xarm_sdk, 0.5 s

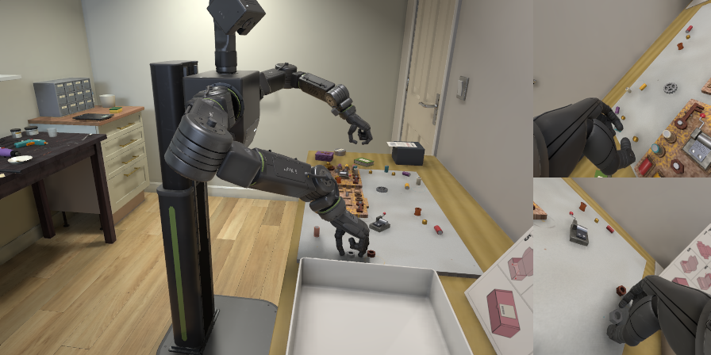R 428 -316 843, 0 1 -100, 100 1 0, 18, tips 13 17 104, 12 60 105, 6 36 62, -8 34 56, -18 33 50. L 480 281 949, 0 0 -100, -99 17 0, 6, tips 15 -26 90, 15 -53 91, 5 -36 62, -9 -34 55, -19 -34 49. Base. Camera 348 -1101 1314, -15 93 -35, 99 16 0
right.set_servo_cartesian([427.6, -316.4, 843.3, 179.8, -0.5, 90.8])
right.set_gripper_position(192)
right.move_thumb(12.5, 17.4, 104.1)
right.move_index(12.4, 60.0, 105.1)
right.move_middle(5.6, 36.4, 62.1)
right.move_ring(-8.2, 33.8, 55.5)
right.move_little(-18.1, 32.7, 50.2)
left.set_servo_cartesian([480.2, 281.3, 949.1, -180.0, -0.3, -99.7])
left.set_gripper_position(66)
left.move_thumb(14.9, -25.8, 90.2)
left.move_index(14.8, -53.0, 91.2)
left.move_middle(5.5, -36.3, 62.4)
left.move_ring(-8.5, -33.9, 55.5)
left.move_little(-18.6, -33.9, 48.9)
base.move(0.0, 0.0, 0.0)

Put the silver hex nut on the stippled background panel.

right.set_servo_cartesian([427.6, -316.6, 841.5, 179.9, -0.5, 90.8])
right.set_gripper_position(91)
right.move_thumb(12.5, 24.3, 104.5)
right.move_index(12.7, 52.7, 105.6)
right.move_middle(5.5, 36.6, 62.1)
right.move_ring(-8.5, 33.8, 55.5)
right.move_little(-17.8, 32.7, 50.7)
left.set_servo_cartesian([480.7, 281.1, 948.9, -180.0, -0.2, -99.7])
left.set_gripper_position(60)
left.move_thumb(15.0, -25.6, 90.1)
left.move_index(14.7, -52.9, 91.1)
left.move_middle(5.5, -36.5, 62.2)
left.move_ring(-8.6, -33.9, 55.6)
left.move_little(-17.9, -33.6, 48.2)
